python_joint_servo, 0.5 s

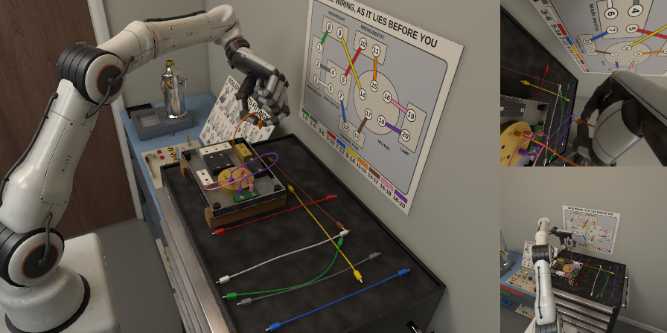R joints -32 36 61 -102 131 -1, 624 122 214, -43 -61 -67, 81 -58 0, 0, tips 25 52 154, 26 79 156, 9 64 90, -14 61 80, -31 59 72. Torso joints 527. Base. Camera 238 -651 740, 34 72 -60, 91 -42 0
arm.servo_j([-0.550, 0.630, 1.068, -1.773, 2.282, -0.010])
arm.gripper.move(0.000)
arm.move_thumb(0.025, 0.052, 0.154)
arm.move_index(0.026, 0.079, 0.156)
arm.move_middle(0.009, 0.064, 0.090)
arm.move_ring(-0.014, 0.061, 0.080)
arm.move_little(-0.031, 0.059, 0.072)
torso.move(0.527)
base.move(0.000, 0.000, 0.000)

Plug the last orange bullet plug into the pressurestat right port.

arm.servo_j([-0.598, 0.665, 1.305, -1.640, 1.970, 0.264])
arm.move_thumb(0.025, 0.056, 0.152)
arm.move_index(0.027, 0.075, 0.154)
arm.move_ring(-0.014, 0.061, 0.079)
arm.move_little(-0.031, 0.059, 0.073)
